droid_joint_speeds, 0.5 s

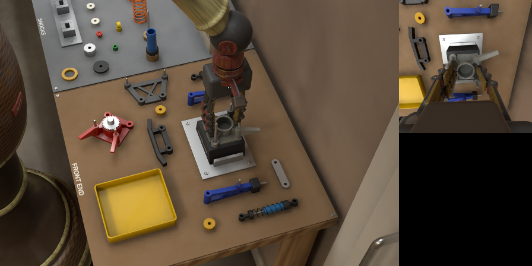R joints 0 35 30 74 0 41 -117, 691 -3 85, 1 0 -100, 90 44 1, 53. Torso joints 341. Camera 738 -822 1191, -7 57 -82, 99 15 2

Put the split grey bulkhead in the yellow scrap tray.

[0.00, -0.04, -0.01, 0.02, 0.00, 0.04, 0.00, 0.72, 0.000]
